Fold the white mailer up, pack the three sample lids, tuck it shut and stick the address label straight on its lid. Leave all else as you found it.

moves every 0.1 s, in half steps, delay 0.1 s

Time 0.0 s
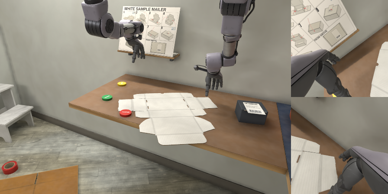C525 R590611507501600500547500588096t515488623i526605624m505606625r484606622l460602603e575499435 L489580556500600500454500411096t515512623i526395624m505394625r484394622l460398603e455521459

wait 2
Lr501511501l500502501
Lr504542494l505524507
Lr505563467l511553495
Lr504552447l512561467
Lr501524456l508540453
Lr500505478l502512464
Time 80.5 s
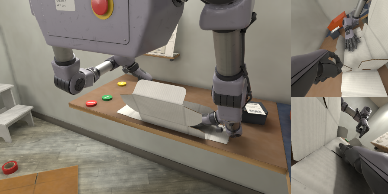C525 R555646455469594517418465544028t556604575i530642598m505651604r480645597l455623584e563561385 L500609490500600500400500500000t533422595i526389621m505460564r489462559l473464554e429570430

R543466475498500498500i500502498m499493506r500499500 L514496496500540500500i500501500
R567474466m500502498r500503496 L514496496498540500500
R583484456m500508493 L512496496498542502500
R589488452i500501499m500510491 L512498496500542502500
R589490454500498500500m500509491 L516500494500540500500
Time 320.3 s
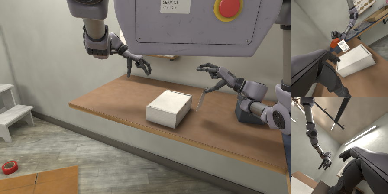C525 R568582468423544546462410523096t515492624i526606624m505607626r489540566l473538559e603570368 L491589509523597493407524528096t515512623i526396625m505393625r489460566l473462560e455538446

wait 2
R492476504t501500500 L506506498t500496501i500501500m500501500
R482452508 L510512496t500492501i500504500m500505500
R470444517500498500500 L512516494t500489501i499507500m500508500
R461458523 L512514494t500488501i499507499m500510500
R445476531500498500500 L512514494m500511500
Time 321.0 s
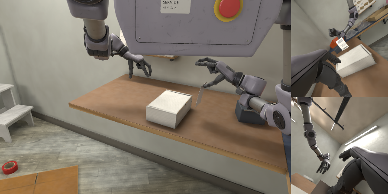C525 R565575470423544546462410523096t516492624i526605624m505606626r489540566l473538559e603570368 L493591508523597493407524528091t515506624i525402627m505398625r489460566l473462560e456538445

R435494536 L510512496500502500500i500501499m500505500
R431502538500498500500t499500500 L510514494t499504498i500502500m500505500
R431504540 L510512496t499501499
R431504540500498500500 L514514494t500498500m500502500
R431504540500498500500 L512514494t500491500i500503500m500503500r500500498l500500499
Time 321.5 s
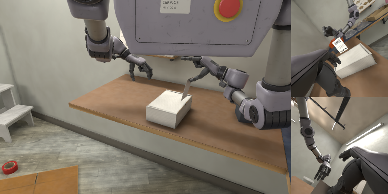C525 R551572478422544545462410522096t516492624i526605624m505606626r489540566l473538559e589573378 L495594506523597493407524529076t515499624i525408625m505408625r489460566l473462560e457540444

R433504538 L512514494t500498500i500501500m500501500r500499500l500501500
R433504538500498500500 L512514494t500501500r500500501
R431504540 L512514494m500499500r500500501
R437504538500498500500 L510512496
R461502523 L506508498l500499500
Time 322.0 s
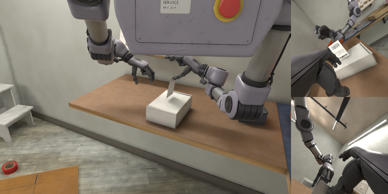C525 R531573489421544543462410521096t515492624i526605624m505606626r489540566l473538559e575572389 L499598505523597493407524529071t515496624i524410625m505410625r489460566l473463560e459542443

R484500508 L504504498
Rt501500500
hold
hold
hold
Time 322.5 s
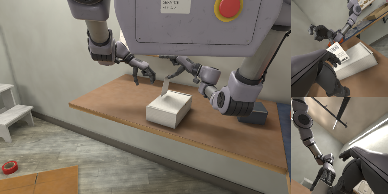C525 R526574492421544543462410521096t516492624i526605624m505606626r489540566l473538559e571571392 L500599504523597493407524529072t515497624i524410625m505409625r489460566l473462560e460542443

L498498500
R500500500
hold
Rt499500500
hold
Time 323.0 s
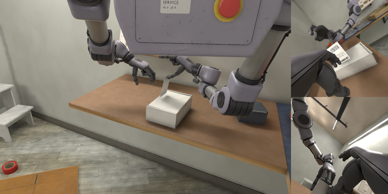C525 R526574492421544543462410521096t516492624i526605624m505606626r489540566l473538559e571571392 L499599504523597493407524529072t515497624i524410625m505409625r489460566l473462560e459542443

hold
hold
hold
hold
hold
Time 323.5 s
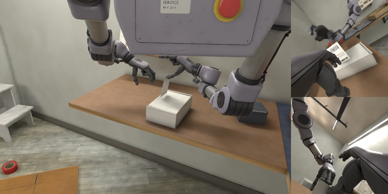C525 R526574492421544543462410521096t515492624i526605624m505606626r489540566l473538559e571571392 L499599504523597493407524529072t515497624i524410625m505409625r489460566l473462560e459542443

hold
hold
hold
hold
Rt501500500
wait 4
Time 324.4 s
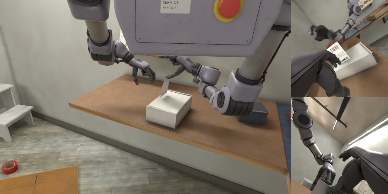C525 R526574492421544543462410521096t516492624i526605624m505606626r489540566l473538559e571571392 L499599504523597493407524529072t515497624i524410625m505409625r489460566l473462560e459542443

hold
Rt499500500
hold
hold
hold
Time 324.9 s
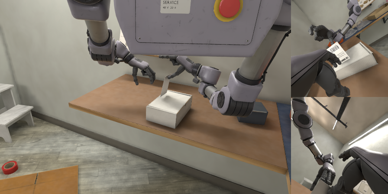C525 R526574492421544543462410521096t516492624i526605624m505606626r489540566l473538559e571571392 L499599504523597493407524529072t515497624i524410625m505409625r489460566l473462560e459542443

hold
hold
hold
hold
hold
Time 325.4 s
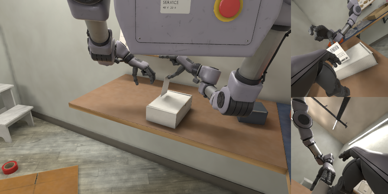C525 R526574492421544543462410521096t515492624i526605624m505606626r489540566l473538559e571571392 L499599504523597493407524529072t515497624i524410625m505409625r489460566l473462560e459542443

hold
Rt501500500
hold
hold
hold
hold
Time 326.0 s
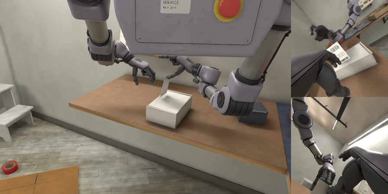C525 R526574492421544543462410521096t516492624i526605624m505606626r489540566l473538559e571571392 L499599504523597493407524529072t515497624i524410625m505409625r489460566l473462560e459542443

hold
hold
Rt499500500
hold
hold
hold
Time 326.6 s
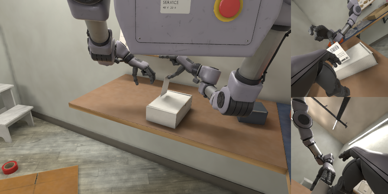C525 R526574492421544543462410521096t516492624i526605624m505606626r489540566l473538559e571571392 L499599504523597493407524529072t515497624i524410625m505409625r489460566l473462560e459542443

hold
hold
hold
hold
hold
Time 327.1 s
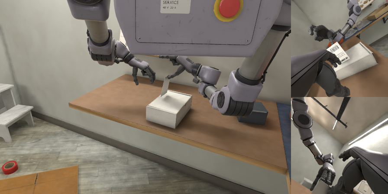C525 R526574492421544543462410521096t515492624i526605624m505606626r489540566l473538559e571571392 L499599504523597493407524529072t515497624i524410625m505409625r489460566l473462560e459542443

hold
hold
Rt501500500
hold
hold
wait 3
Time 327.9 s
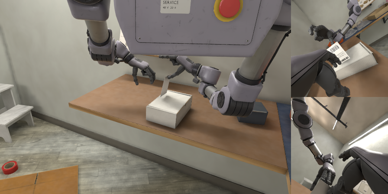C525 R526574492421544543462410521096t516492624i526605624m505606626r489540566l473538559e571571392 L499599504523597493407524529072t515497624i524410625m505409625r489460566l473462560e459542443

Rt499500500
hold
hold
hold
hold
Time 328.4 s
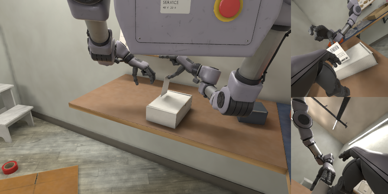C525 R526574492421544543462410521096t515492624i526605624m505606626r489540566l473538559e571571392 L499599504523597493407524529072t515497624i524410625m505409625r489460566l473462560e459542443

hold
hold
hold
hold
hold
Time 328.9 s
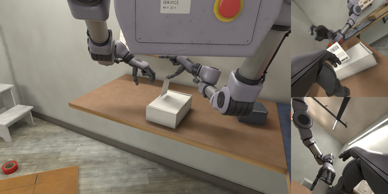C525 R526574492421544543462410521096t515492624i526605624m505606626r489540566l473538559e571571392 L499599504523597493407524529072t515497624i524410625m505409625r489460566l473462560e459542443

Rt501500500
hold
hold
hold
hold
hold
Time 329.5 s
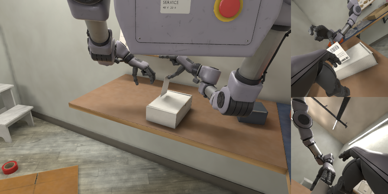C525 R526574492421544543462410521096t516492624i526605624m505606626r489540566l473538559e571571392 L499599504523597493407524529072t515497624i524410625m505409625r489460566l473462560e459542443

hold
Rt499500500
hold
hold
hold
hold
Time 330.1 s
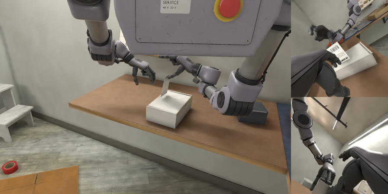C525 R526574492421544543462410521096t515492623i526605624m505606626r489540566l473538559e571571392 L499599504523597493407524529072t515497624i524410625m505409625r489460566l473462560e459542443

hold
hold
hold
hold
hold
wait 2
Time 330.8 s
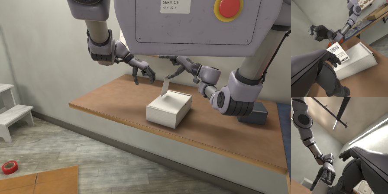C525 R526574492421544543462410521096t515492623i526605624m505606626r489540566l473538559e571571392 L499599504523597493407524529072t515497624i524410625m505409625r489460566l473462560e459542443

Rt501500500
hold
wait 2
R500508500
R500514500500502500500
R500518498
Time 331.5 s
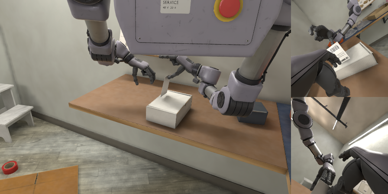C525 R526574492421544543462410521096t516492624i526605624m505606626r489540566l473538559e571571392 L499599504523597493407524529072t515497624i524410625m505409625r489460566l473462560e459542443

R502516498500502500500t499500500 L502502500
R512514494500502500500 L510506496
R522512489 L520512492
R528512485 L526518485
R526514483 L526518485
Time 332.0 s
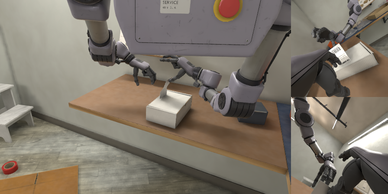C525 R528578491422544544462410522096t515492624i526605624m505606626r489540566l473538559e572572390 L501600504523597493407524529072t515497624i524410625m505409625r489460566l473462560e460543442

R524514485 L522514487
R524514487 L520512490
R524516487 L518512492
R522520487 L518512492
R522522487 L516512490
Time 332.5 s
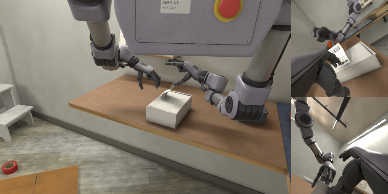C525 R535582487422544544462410522096t515492623i526605624m505606626r489540566l473538559e577573387 L507604500523597493407524529072t515497624i524410625m505409625r489460566l473462560e463546439

R520522490 L518512490
R520524490 L518510492
R518524492t501500500 L516510492
R516524492 L516512492
R514524492 L516512490
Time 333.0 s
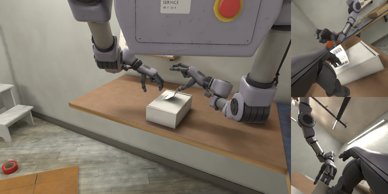C525 R539587485422544544462410522096t515492623i526605624m505606626r489540566l473538559e580573385 L511606498523597493407524529072t515497624i524410625m505409625r489460566l473462560e466549437

R510518494 L512506494
L504502498
hold
hold
Rt499500500
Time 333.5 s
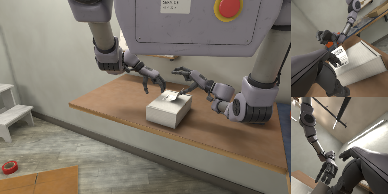C525 R542591483422544544462410522096t516492624i526605624m505606626r489540566l473538559e582573385 L513608497523597493407524529072t515497624i524410625m505409625r489460566l473462560e467550436

hold
hold
hold
hold
hold
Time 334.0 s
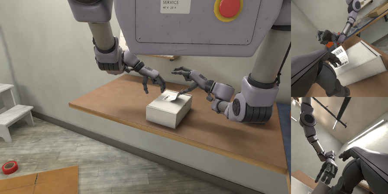C525 R542591483422544544462410522096t515492624i526605624m505606626r489540566l473538559e582573385 L513608497523597493407524529072t515497624i524410625m505409625r489460566l473462560e467550436

hold
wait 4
Rt501500500
hold
hold
hold
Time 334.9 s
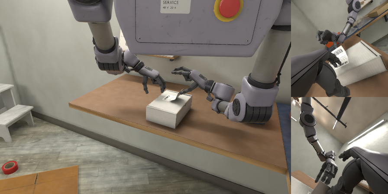C525 R542591483422544544462410522096t516492624i526605624m505606626r489540566l473538559e582573385 L513608497523597493407524529072t515497624i524410625m505409625r489460566l473462560e467550436

hold
hold
Rt499500500
hold
hold
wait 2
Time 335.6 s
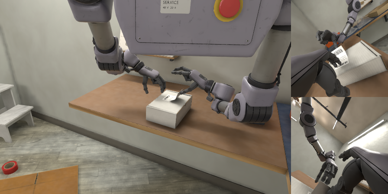C525 R542591483422544544462410522096t515492624i526605624m505606626r489540566l473538559e582573385 L513608497523597493407524529072t515497624i524410625m505409625r489460566l473462560e467550436

hold
hold
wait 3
Rt501500500
hold
hold
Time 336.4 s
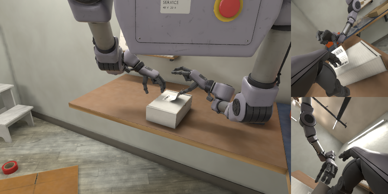C525 R542591483422544544462410522096t515492624i526605624m505606626r489540566l473538559e582573385 L513608497523597493407524529072t515497624i524410625m505409625r489460566l473462560e467550436

hold
hold
hold
hold
Rt499500500
hold
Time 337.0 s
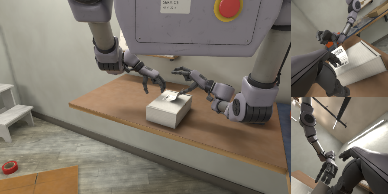C525 R542591483422544544462410522096t516492624i526605624m505606626r489540566l473538559e582573385 L513608497523597493407524529072t515497624i524410625m505409625r489460566l473462560e467550436

hold
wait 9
Rt501500500
hold
hold
hold
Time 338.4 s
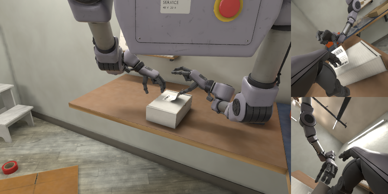C525 R542591483422544544462410522096t516492624i526605624m505606626r489540566l473538559e582573385 L513608497523597493407524529072t515497624i524410625m505409625r489460566l473462560e467550436

hold
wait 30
Rt500500499
hold
hold
hold
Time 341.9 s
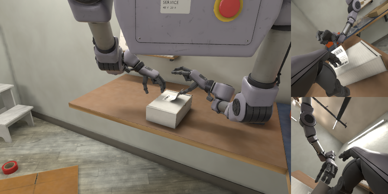C525 R542591483422544544462410522096t516492623i526605624m505606626r489540566l473538559e582573385 L513608497523597493407524529072t515497624i524410625m505409625r489460566l473462560e467550436

Rt500500501
hold
hold
hold
hold
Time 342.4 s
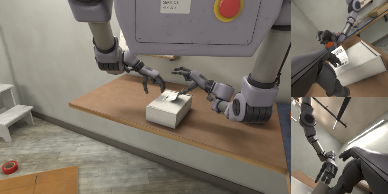C525 R542591483422544544462410522096t516492623i526605624m505606626r489540566l473538559e582573385 L513608497523597493407524529072t515497624i524410625m505409625r489460566l473462560e467550436

hold
hold
hold
hold
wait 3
R498500500
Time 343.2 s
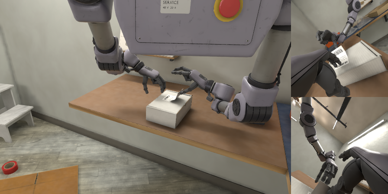C525 R542591483422544544462410522096t516492624i526605624m505606626r489540566l473538559e582573385 L513608497523597493407524529072t515497624i524410625m505409625r489460566l473462560e467550436

R494498502
R488498504
R484498506
R484498506
hold
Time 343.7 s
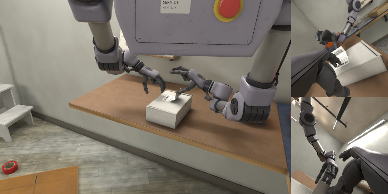C525 R540591484422544544462410522096t515492624i526605624m505606626r489540566l473538559e580573386 L513608497523597493407524529072t515497624i524410625m505409625r489460566l473462560e467550436

Rt501500500
hold
hold
hold
hold
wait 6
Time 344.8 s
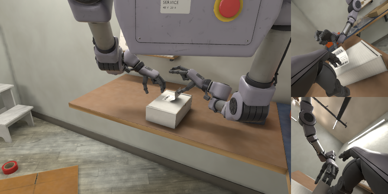C525 R539590485422544544462410522096t516492624i526605624m505606626r489540566l473538559e580573386 L513608497523597493407524529072t515497624i524410625m505409625r489460566l473462560e467550436

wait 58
Rt501500500
hold
hold
hold
hold
hold
hold
hold
hold
hold
hold
hold
hold
hold
hold
hold
hold
hold
hold
Rt500500499
hold
L498514500
L496530500
L496540500
